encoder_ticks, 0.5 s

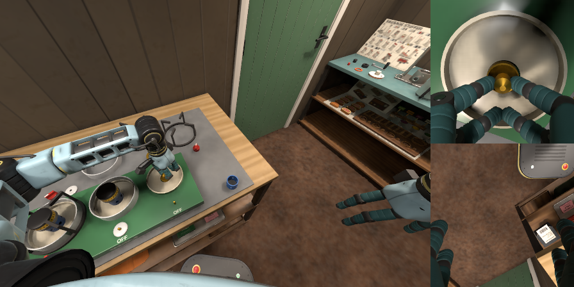R joints 94 108 -84 144 -83 96 127, 274 -348 220, -1 0 -100, 0 100 0, 112, tips 19 -66 131, 19 66 131, -19 66 131, -19 -66 131. L joints 53 58 -68 115 -111 88 113, 413 225 71, 0 0 -100, 51 86 -1, 13, tips 19 15 130, 19 -14 130, -19 -6 127, -19 7 127. Torso joints 737. Base. Camera 129 9 612, 63 7 -77, 11 -99 0
3113,3271,1088,3686,1103,3145,3491,112,19,-66,131,19,66,131,-19,66,131,-19,-66,131,2646,2706,1274,3354,780,3053,3333,13,19,15,130,19,-14,130,-19,-6,127,-19,7,127,737,0,0,2048

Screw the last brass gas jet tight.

3113,3272,1088,3686,1103,3145,3490,112,19,-66,131,19,66,131,-19,66,131,-19,-66,131,2697,2729,1198,3407,792,3025,2575,0,19,7,127,19,-2,125,-19,-1,125,-19,2,125,737,0,0,2048
